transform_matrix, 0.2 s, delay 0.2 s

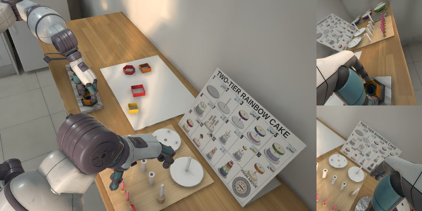R 518 -584 1126, 0 0 -100, 100 0 0, 119, tips 21 -14 152, 30 130 154, 6 130 155. L 576 -24 915, 0 -2 -100, -37 93 -2, 25, tips 21 -26 153, 22 -88 155, 9 -55 79. Base. Camera 339 -887 1711, 42 58 -70, 84 -54 6
right matrix: 0.000 1.000 0.001 0.518 1.000 0.000 0.000 -0.584 0.000 0.001 -1.000 1.126; gripper: 0.119; thumb: 0.021 -0.014 0.152; index: 0.030 0.130 0.154; middle: 0.006 0.130 0.155
left matrix: -0.928 -0.372 0.001 0.576 -0.372 0.928 -0.025 -0.024 0.008 -0.023 -1.000 0.915; gripper: 0.025; thumb: 0.021 -0.026 0.153; index: 0.022 -0.088 0.155; middle: 0.009 -0.055 0.079
base: 0.000 0.000 0.000

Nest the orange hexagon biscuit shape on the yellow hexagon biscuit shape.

left matrix: -0.928 -0.373 0.001 0.576 -0.372 0.928 -0.025 -0.024 0.008 -0.024 -1.000 0.905; gripper: 0.011; thumb: 0.022 -0.035 0.152; index: 0.023 -0.079 0.153
